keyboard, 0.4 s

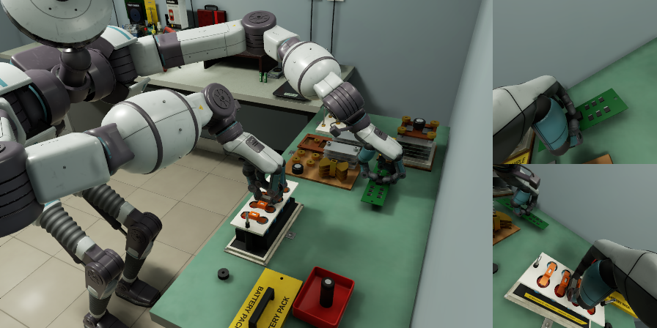R 18 569 734, 1 100 -1, 87 -2 -49, 9, tips 22 39 153, 23 80 155, 9 56 79. L 347 646 878, 5 100 -2, -91 6 41, 3, tips 25 -41 133, 28 -72 135, 9 -56 79. Base. Camera 674, -3 54 84, 100 5 0

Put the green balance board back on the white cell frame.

R> f7 x9 L> x3
